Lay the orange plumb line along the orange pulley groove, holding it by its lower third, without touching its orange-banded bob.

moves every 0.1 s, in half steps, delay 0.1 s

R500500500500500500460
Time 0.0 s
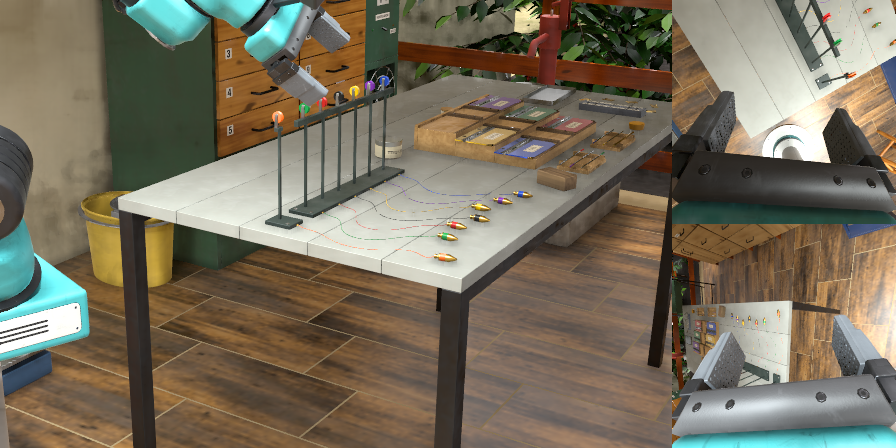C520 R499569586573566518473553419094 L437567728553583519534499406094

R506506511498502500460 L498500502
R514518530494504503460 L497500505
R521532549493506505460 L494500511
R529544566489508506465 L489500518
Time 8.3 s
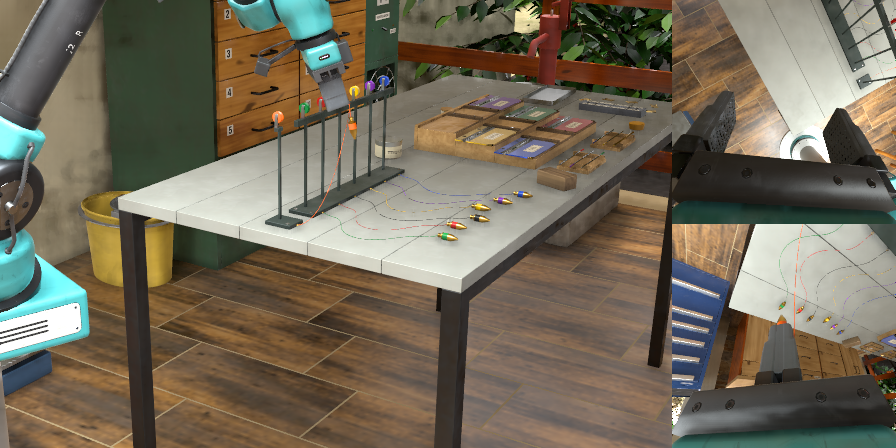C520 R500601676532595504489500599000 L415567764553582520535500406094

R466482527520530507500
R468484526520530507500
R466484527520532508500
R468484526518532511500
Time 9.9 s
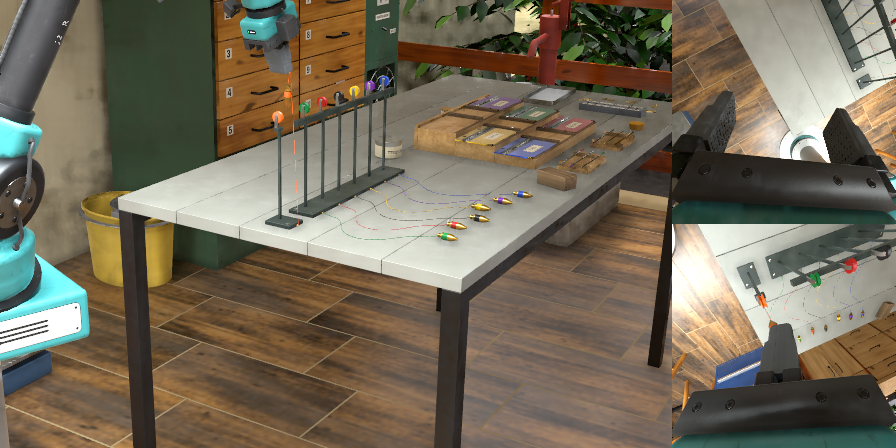C520 R477591694521595524555468577000 L415567764553582520535500406094

hold
hold
hold
R489500506
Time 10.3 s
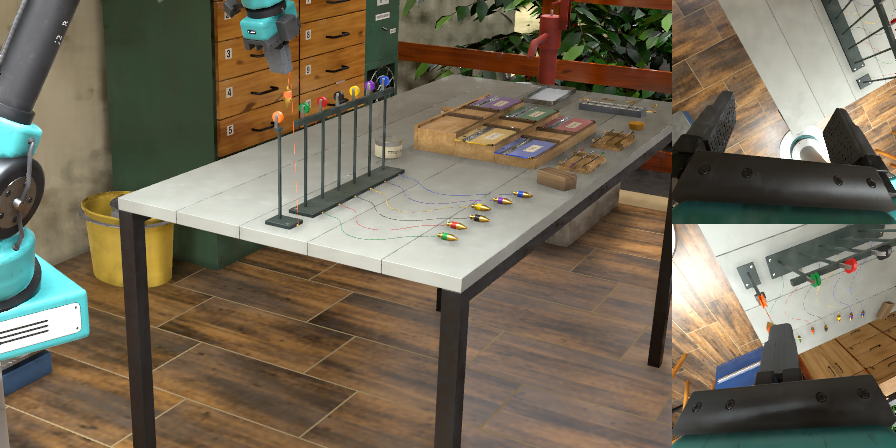C520 R477591694521595524555468577000 L415567764553582520535500406094

R480500512
R474500515
R471502518
R463506521
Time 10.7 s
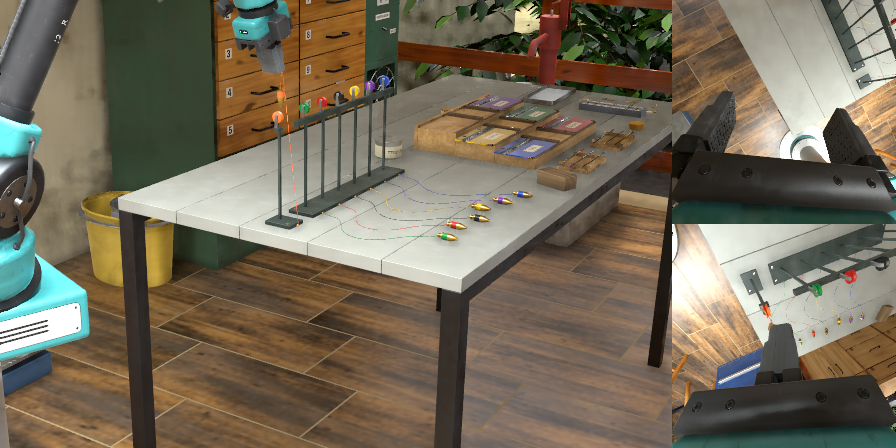C520 R472591697521595524555468577000 L415567764553582520535500406094

R456510527
R453524529500502498500
R453542529497502496500
R458556526495502493500
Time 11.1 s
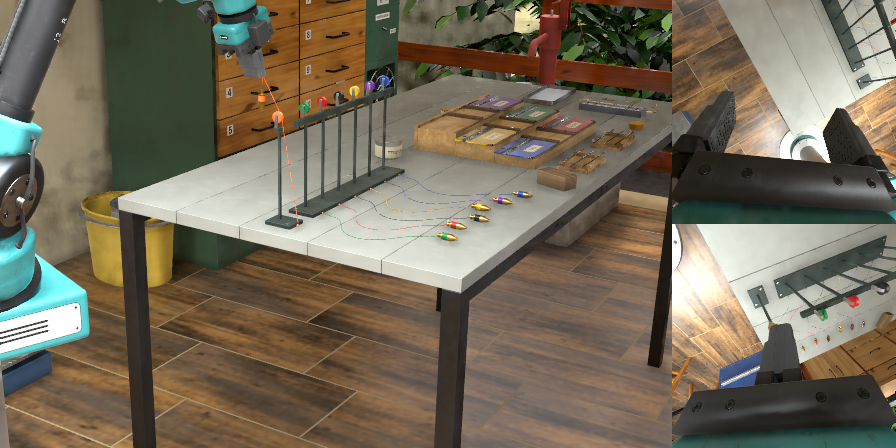C520 R462597703522595523555468577000 L415567764553582520535500406094

R469566518492504489500
R483574509490506488500
R498576500489506486500
R517572491489506486500
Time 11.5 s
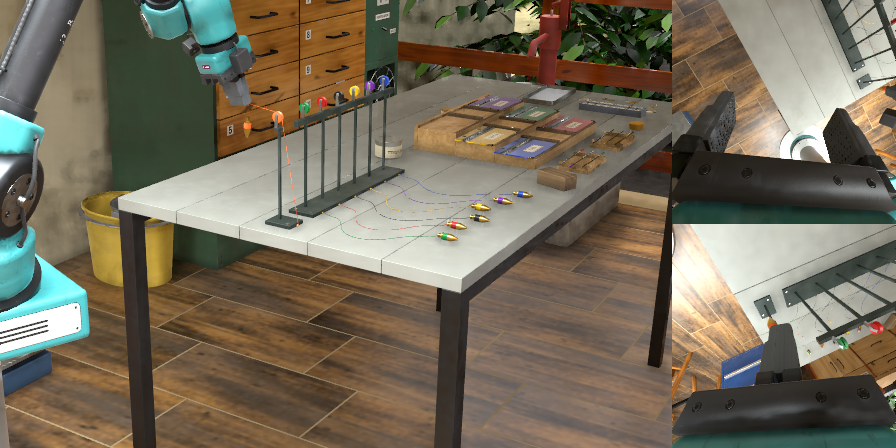C520 R458612706532594515555469577000 L415567764553582520535500406094

R529566482490504488500
R535550479492504491500
R536532477497502494500
R531518480497502496500
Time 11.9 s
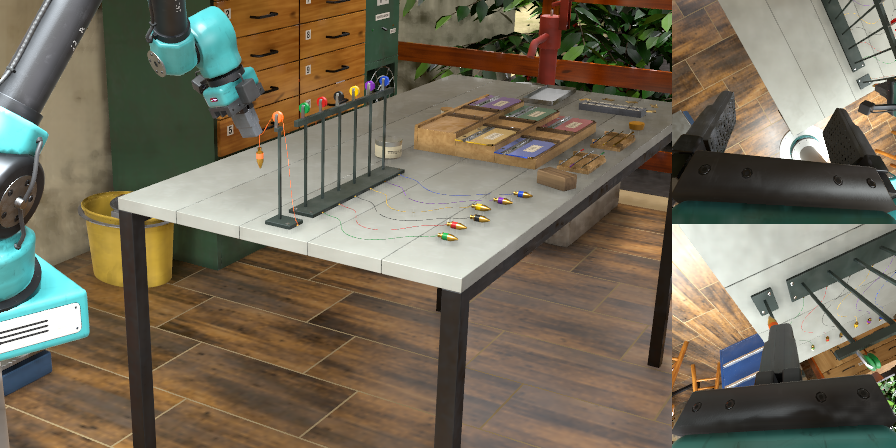C520 R465623702539592509555469577000 L415567764553582520535500406094

R522510486
R513504493
hold
hold
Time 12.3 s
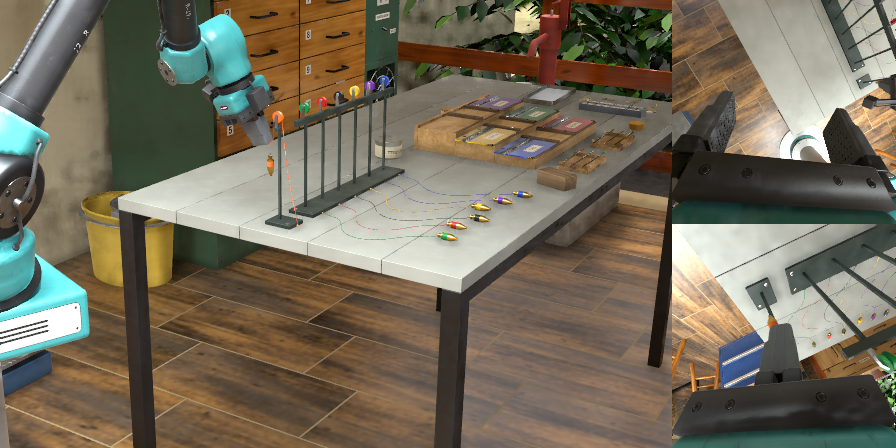C520 R468625700539592508555469577000 L415567764553582520535500406094

hold
hold
hold
hold
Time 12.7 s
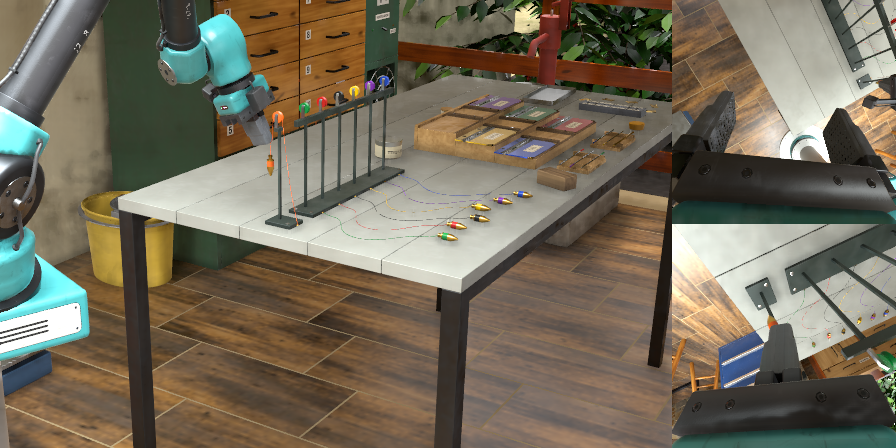C520 R468625700539592508555469577000 L415567764553582520535500406094

hold
hold
hold
hold
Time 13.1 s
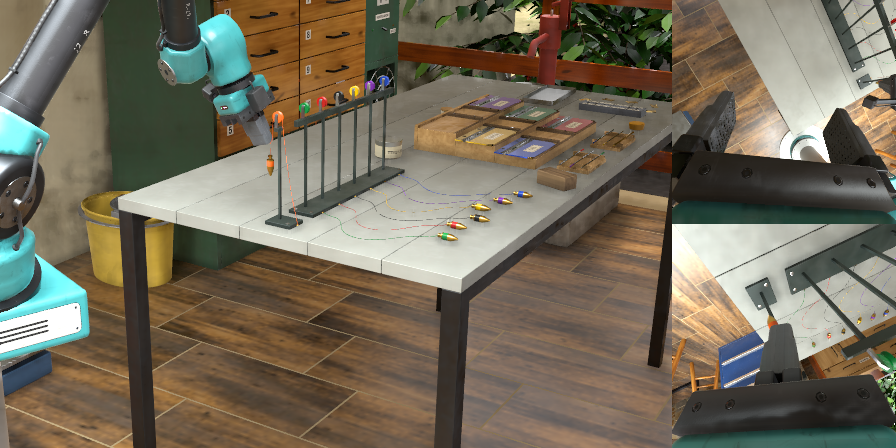C520 R468625700539592508555469577000 L415567764553582520535500406094

hold
hold
hold
hold
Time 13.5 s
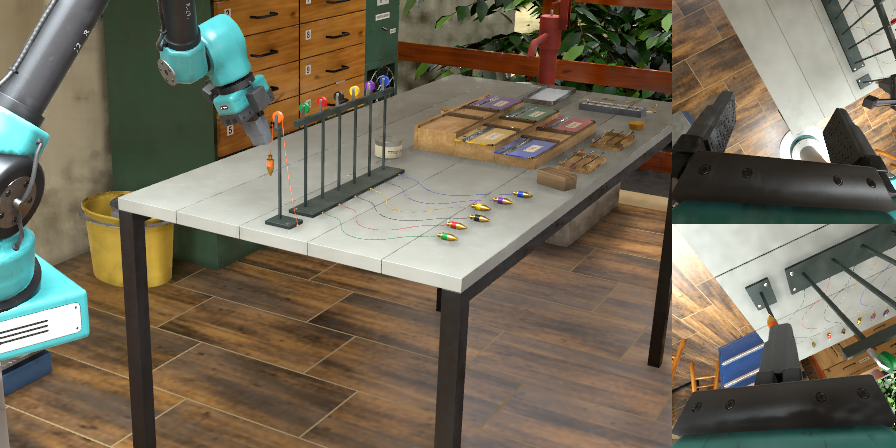C520 R468625700539592508555469577000 L415567764553582520535500406094

R500500500500500500540
R498500500500500500540
R493498505500500500540
R488494510500500500540
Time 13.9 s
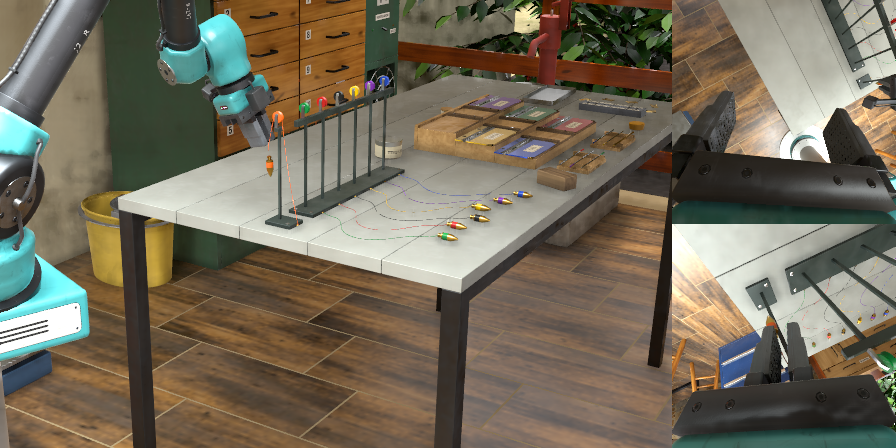C520 R468625700539592508555469577020 L415567764553582520535500406094

R481488516500500500540
R473480519500500500532
R465466519
R460452516
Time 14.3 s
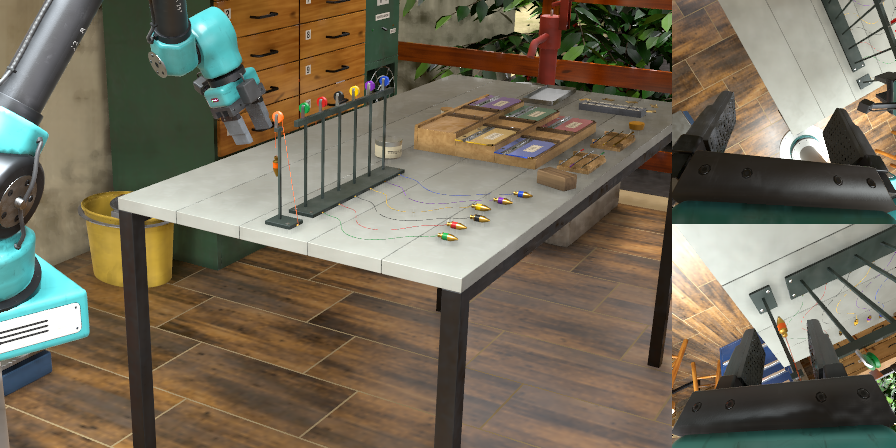C520 R462620704539592508555469577056 L415567764553582520535500406094

R457440510
R456434502
R460434495
R468440490
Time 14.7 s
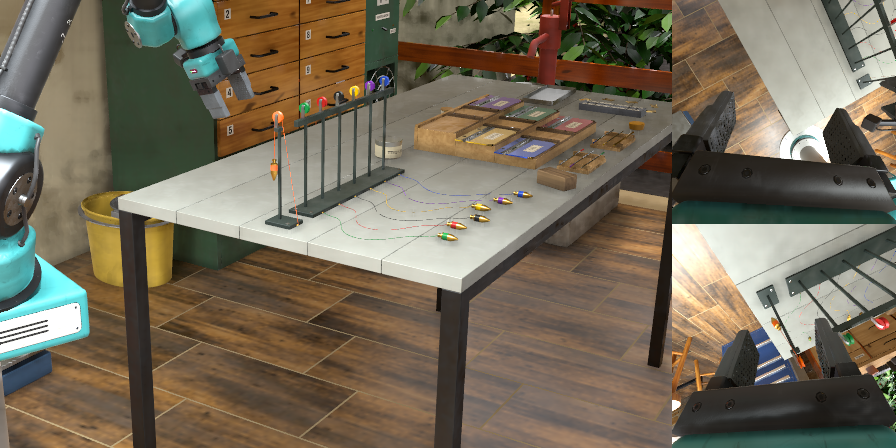C520 R453606705540591508555469577061 L415567764553582520535500406094

R476454490
R484466491
R493482495
hold
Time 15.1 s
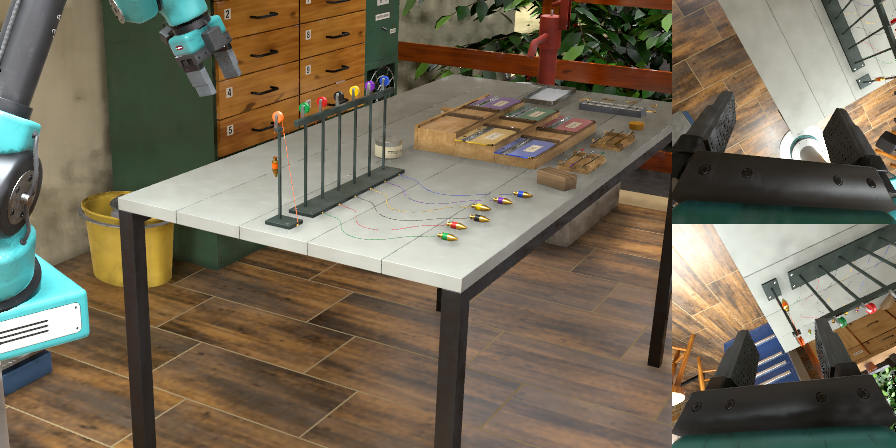C520 R449599703540591508555469577061 L415567764553582520535500406094

hold
hold
hold
hold
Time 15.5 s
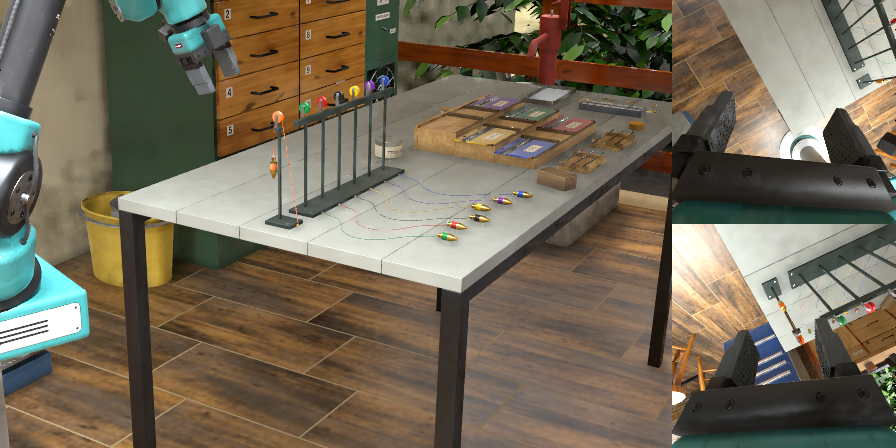C520 R449599703539592508555469577061 L415567764553582520535500406094

hold
hold
hold
hold
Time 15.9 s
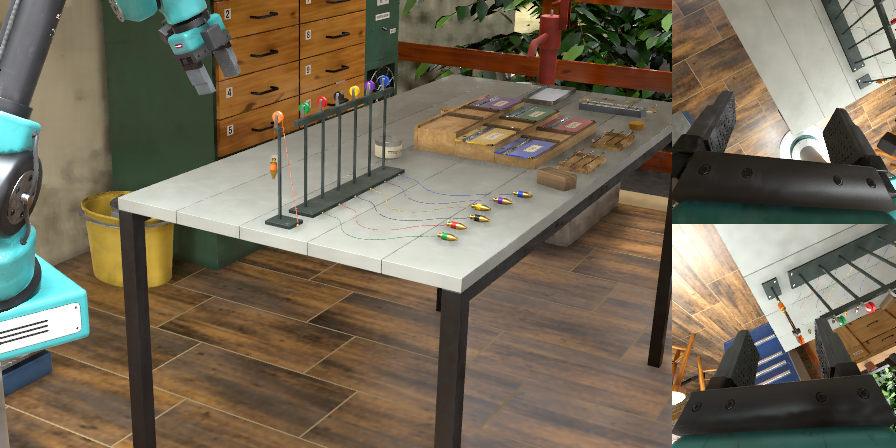C520 R449599703539592508555469577061 L415567764553582520535500406094

hold
hold
hold
hold
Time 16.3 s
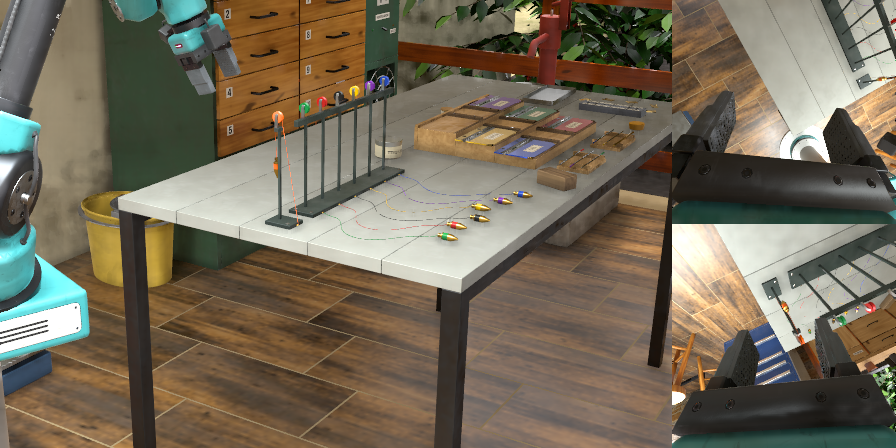C520 R449599703539592508555469577061 L415567764553582520535500406094

hold
hold
hold
hold
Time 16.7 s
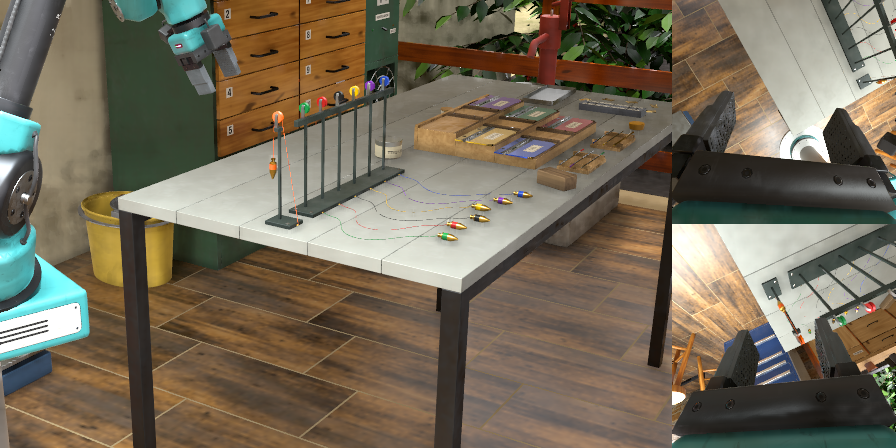C520 R449599703539592508555469577061 L415567764553582520535500406094

hold
hold
hold
hold
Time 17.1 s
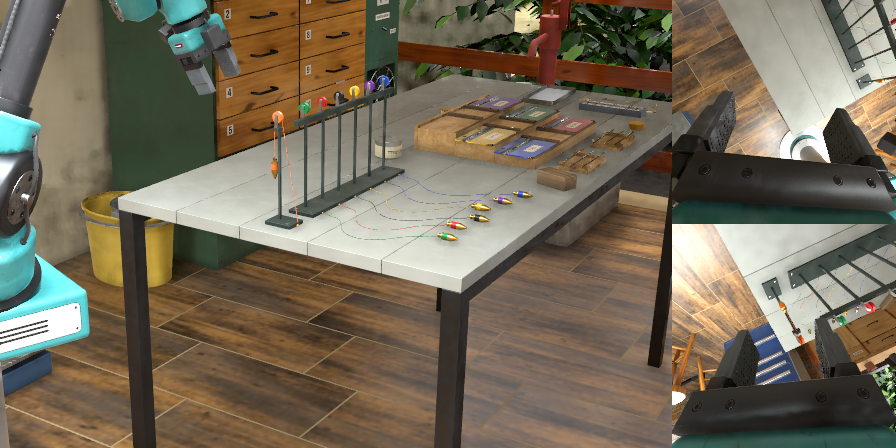C520 R449599703539592508555469577061 L415567764553582520535500406094

hold
hold
hold
hold
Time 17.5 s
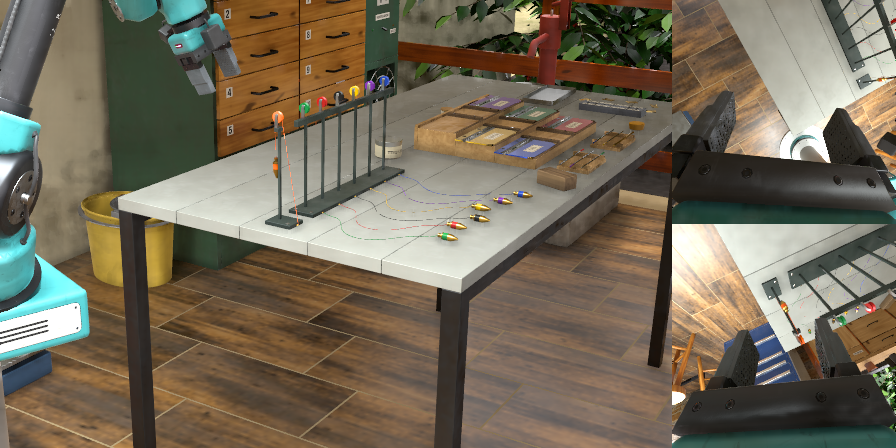C520 R449599703539592508555469577061 L415567764553582520535500406094

hold
hold
hold
hold
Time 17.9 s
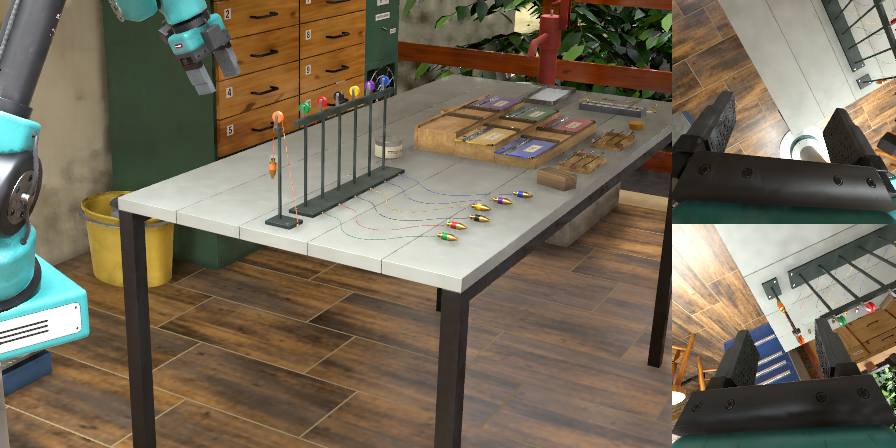C520 R449599703539592508555469577061 L415567764553582520535500406094

hold
hold
hold
hold
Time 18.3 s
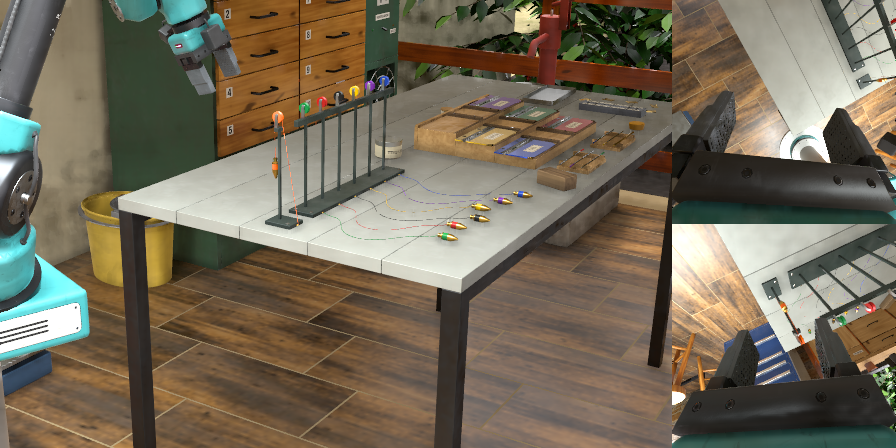C520 R449599703539592508555469577061 L415567764553582520535500406094

hold
hold
hold
hold
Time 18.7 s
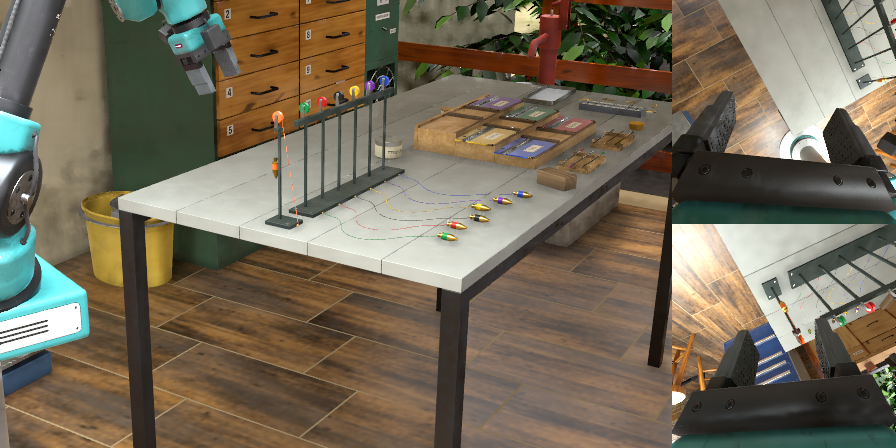C520 R449599703539592508555469577061 L415567764553582520535500406094

hold
hold
hold
hold
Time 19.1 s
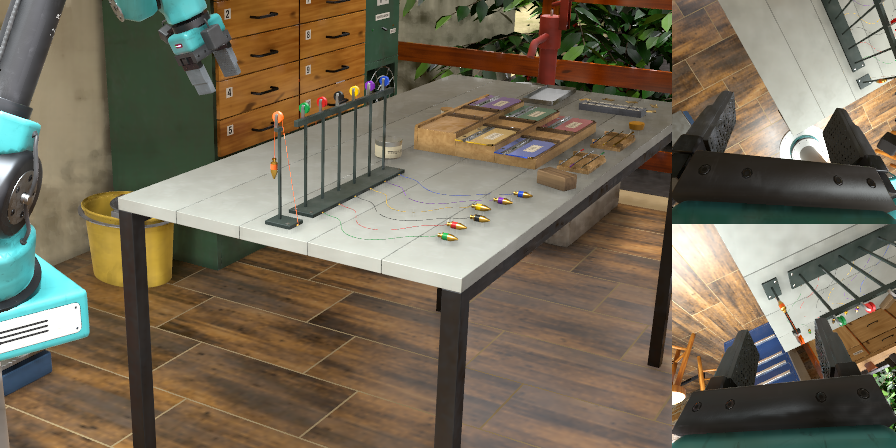C520 R449599703539592508555469577061 L415567764553582520535500406094

done
